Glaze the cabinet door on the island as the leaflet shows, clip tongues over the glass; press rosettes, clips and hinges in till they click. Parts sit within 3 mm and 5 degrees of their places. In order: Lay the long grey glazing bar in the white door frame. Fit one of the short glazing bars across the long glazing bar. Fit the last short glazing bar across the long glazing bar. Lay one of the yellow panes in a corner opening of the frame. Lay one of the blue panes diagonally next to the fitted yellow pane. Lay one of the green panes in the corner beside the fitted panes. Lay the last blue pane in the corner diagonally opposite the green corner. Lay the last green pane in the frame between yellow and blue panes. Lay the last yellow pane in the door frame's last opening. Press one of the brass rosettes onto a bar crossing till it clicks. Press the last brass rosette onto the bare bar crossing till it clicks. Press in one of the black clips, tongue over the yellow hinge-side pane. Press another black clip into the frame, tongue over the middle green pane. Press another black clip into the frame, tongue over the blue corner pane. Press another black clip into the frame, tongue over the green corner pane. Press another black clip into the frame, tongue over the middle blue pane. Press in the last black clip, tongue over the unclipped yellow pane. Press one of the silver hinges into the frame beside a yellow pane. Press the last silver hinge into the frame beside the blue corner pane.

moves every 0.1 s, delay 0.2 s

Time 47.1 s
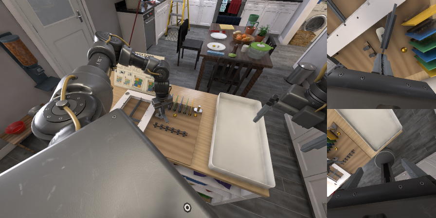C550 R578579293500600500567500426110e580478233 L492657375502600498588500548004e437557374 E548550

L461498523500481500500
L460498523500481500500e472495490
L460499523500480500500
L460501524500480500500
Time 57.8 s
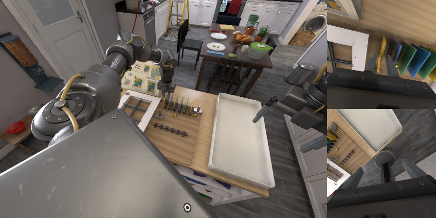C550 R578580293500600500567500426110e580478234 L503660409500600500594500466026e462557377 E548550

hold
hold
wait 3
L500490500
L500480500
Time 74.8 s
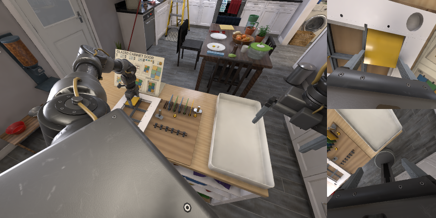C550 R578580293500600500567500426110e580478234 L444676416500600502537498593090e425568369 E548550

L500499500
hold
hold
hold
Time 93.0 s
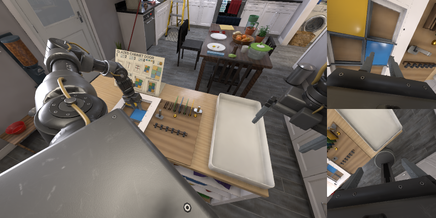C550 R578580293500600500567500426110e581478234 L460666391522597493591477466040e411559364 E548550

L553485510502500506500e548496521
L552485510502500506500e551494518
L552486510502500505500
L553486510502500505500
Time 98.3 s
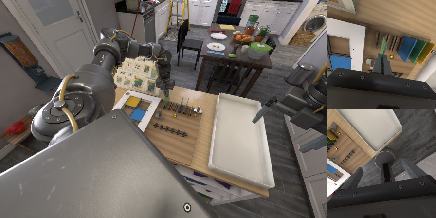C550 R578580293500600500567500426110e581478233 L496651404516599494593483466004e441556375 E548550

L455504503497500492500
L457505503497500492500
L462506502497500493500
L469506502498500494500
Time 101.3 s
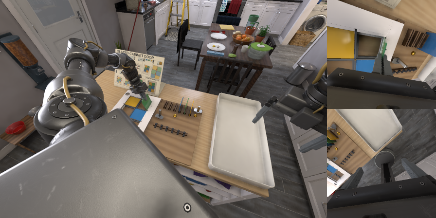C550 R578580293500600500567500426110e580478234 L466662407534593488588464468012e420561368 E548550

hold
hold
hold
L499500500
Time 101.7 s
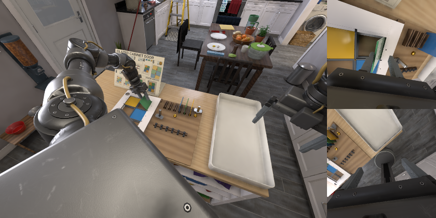C550 R578580293500600500567500426110e580478234 L466662407534593488588464468041e420561368 E548550

L494500502500500501500
L488502504500500502500
L486509505501500503500
L486516505501500503500
L488520504501500503500
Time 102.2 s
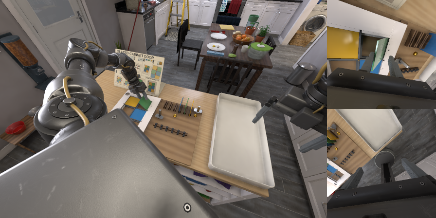C550 R578580293500600500567500426110e581478234 L462664409531594488589466468041e420562368 E548550

L490521503502500503500e508508503
L493519502502500503500e508506502
L496514502501500503500
L497508501
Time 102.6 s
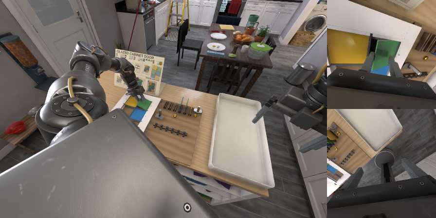C550 R578580293500600500567500426110e581478234 L458674410527596490590471467041e424565369 E548550

L497503501
L496500501
L496499501
L497499501
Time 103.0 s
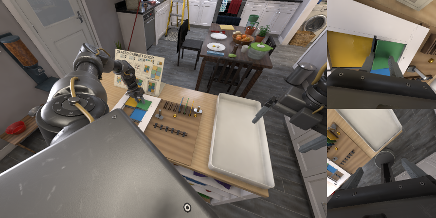C550 R578580293500600500567500426110e581478234 L456675411526596490590472467041e425567370 E548550

hold
hold
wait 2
L500493499
L502486499
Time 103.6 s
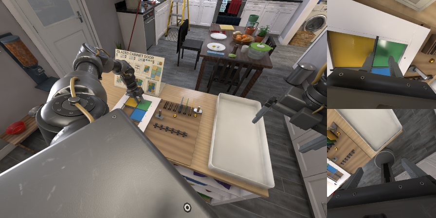C550 R578580293500600500567500426110e581478234 L456675411526596490590472467040e425567370 E548550

L513482498501500501500
L526482496501500503500
L539483493501500504500
L550483492502500505500
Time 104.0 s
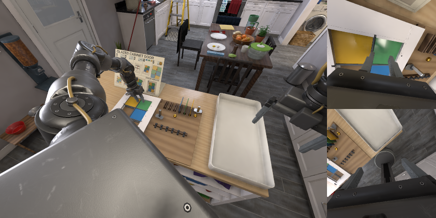C550 R578580293500600500567500426110e581478234 L459669411525596491591473467040e425563370 E548550

L553484492502500506500
L554485492502500506486
L553485492502500505500
L553485492502500505500e542494510
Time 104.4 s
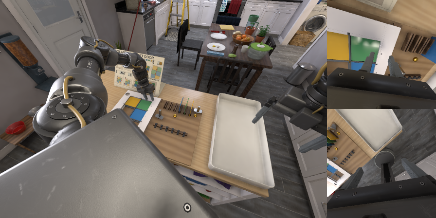C550 R578580293500600500567500426110e580478234 L482662407517598494593482467040e434560373 E548550

L553486491502500505500e546491508
L554486491502500505500e551492507
L552486491502500506500e552495503
L552486492502500506500e554496499
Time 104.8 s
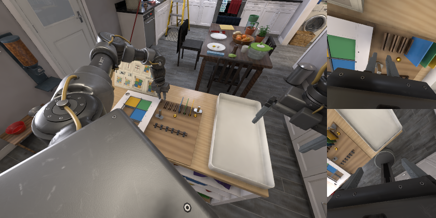C550 R578580293500600500567500426110e581478234 L502656404510599497594489466026e453557377 E548550

L547489493501500505500e552496496
L539492493501500504500
L529497495501500503500
L520501497501500502500
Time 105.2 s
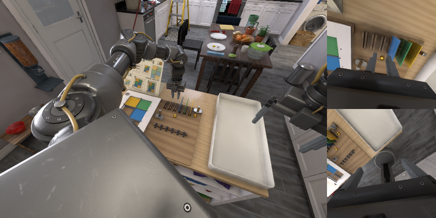C550 R578580293500600500567500426110e580478234 L524651401502600499594498466026e474555375 E548550

L510505498
L503506499
L499504500
L499502500
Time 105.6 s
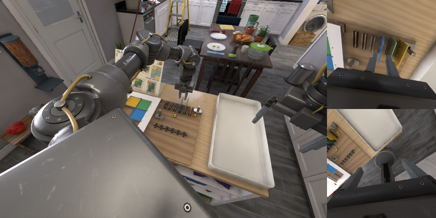C550 R578580293500600500567500426110e580478234 L530652400500600500594500466026e481557374 E548550

hold
hold
hold
hold
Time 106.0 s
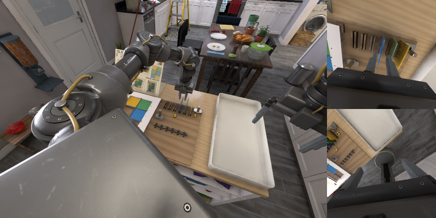C550 R578580293500600500567500426110e581478234 L530653400500600500594500466026e481557374 E548550

L500506500
L500513500
L499518500
L499519500
L500516500
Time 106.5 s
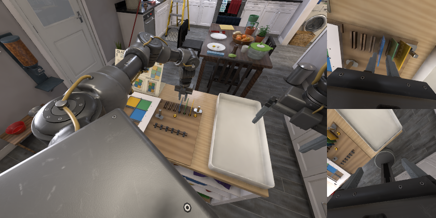C550 R578580293500600500567500426110e581478234 L530656400500600500594500466026e483560373 E548550

L500512500
hold
hold
hold
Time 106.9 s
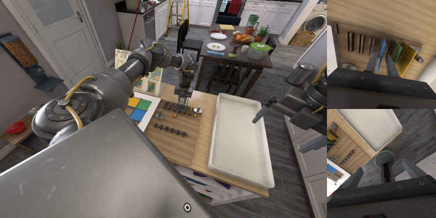C550 R578580293500600500567500426110e580478234 L530663400500600500594500466026e484564373 E548550

L500500500500500500474
hold
hold
hold
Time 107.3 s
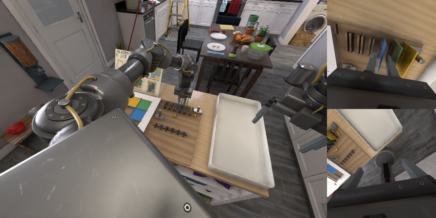C550 R578580293500600500567500426110e581478234 L530663400500600500594500466018e484564373 E548550

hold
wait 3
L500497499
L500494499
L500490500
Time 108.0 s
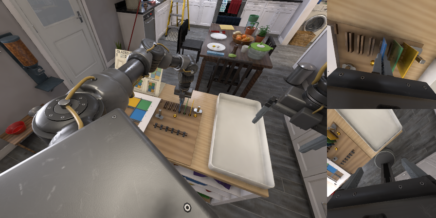C550 R578580293500600500567500426110e581478234 L530663400500600500594500466004e484563373 E548550

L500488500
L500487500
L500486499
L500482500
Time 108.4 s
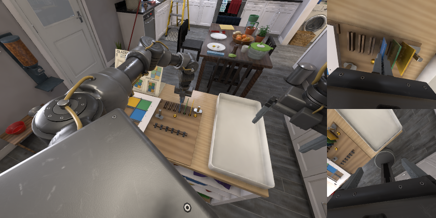C550 R578580293500600500567500426110e581478234 L530659400500600500594500466004e482561373 E548550

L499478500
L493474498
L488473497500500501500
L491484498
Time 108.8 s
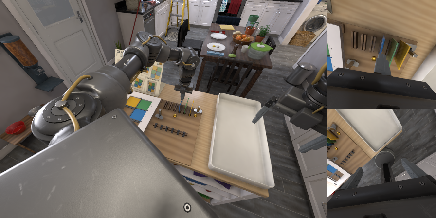C550 R578580293500600500567500426110e580478234 L529651400500600500594500466000e479555375 E548550

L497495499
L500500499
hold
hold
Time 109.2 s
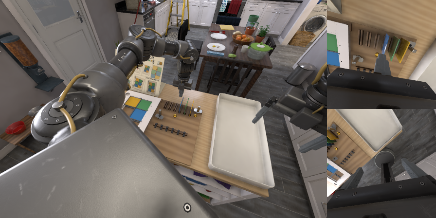C550 R578580293500600500567500426110e581478234 L527645399499600500594501466000e477552375 E548550

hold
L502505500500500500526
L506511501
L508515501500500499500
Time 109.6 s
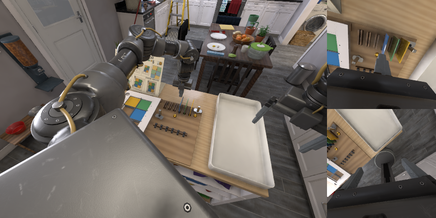C550 R578580293500600500567500426110e580478234 L526645399499600500594501466000e477553375 E548550

L507515501
L504511501
L501507500
L500504500
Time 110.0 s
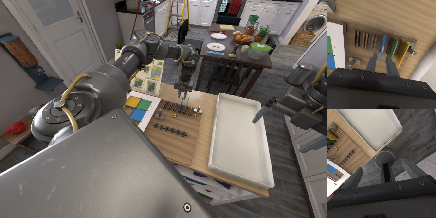C550 R578580293500600500567500426110e580478234 L529651400500600500594500466026e480557374 E548550

hold
hold
L500500500
hold
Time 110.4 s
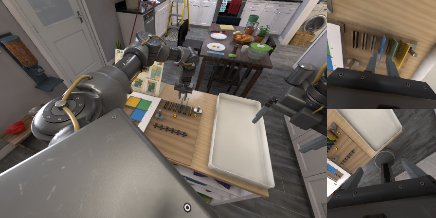C550 R578580293500600500567500426110e581478234 L530653400500600500594500466026e481558374 E548550

hold
L500506500
L500513500
L500518500
L501520501
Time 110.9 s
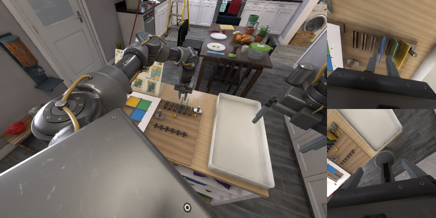C550 R578580293500600500567500426110e581478234 L530655400500600500594500466026e481559374 E548550

L501517501
L500511500
L500505500
hold
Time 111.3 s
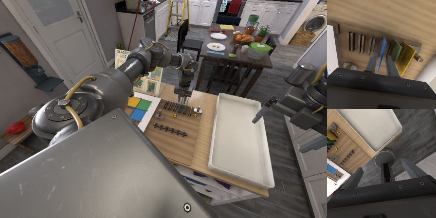C550 R578580293500600500567500426110e580478234 L530662400500600500594500466026e483564373 E548550

hold
L500500500500501500474
hold
hold
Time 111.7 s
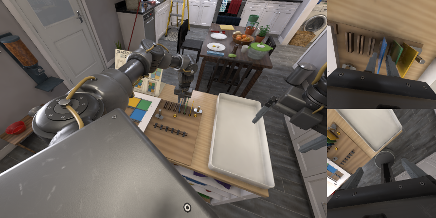C550 R578580293500600500567500426110e581478234 L530663400500600500594500466026e483564373 E548550

hold
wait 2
L500498500
L500496500
L500495499
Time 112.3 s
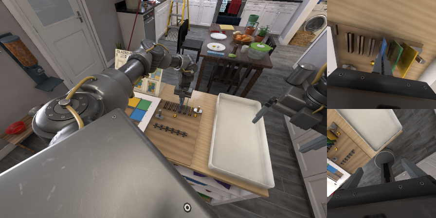C550 R578580293500600500567500426110e581478234 L530663400500600500594500465004e483564373 E548550

L500494499
L500493500
L500493500
L500493500
